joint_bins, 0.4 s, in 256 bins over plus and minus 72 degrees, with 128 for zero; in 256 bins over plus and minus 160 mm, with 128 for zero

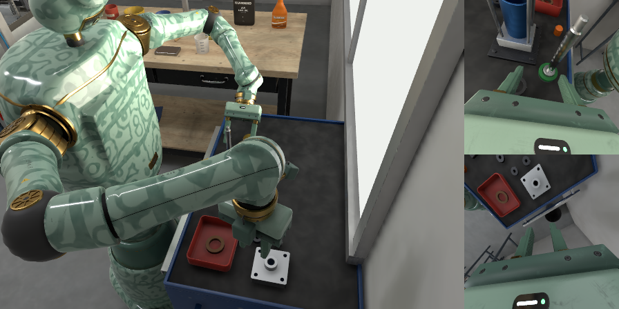R joints 118 47 -107 81 -112 115 102, 518 -325 242, 0 0 -100, 95 -32 0, 32. L joints 75 61 -97 113 133 -45 125, 383 131 57, -2 -79 -62, -100 2 1, 72. Torso joints 416. Base. Camera 575 -636 795, -19 68 -71, 97 22 -5

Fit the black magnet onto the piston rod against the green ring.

128 128 128 128 128 128 128 75 127 124 131 116 130 130 128 166 128 128 128 128
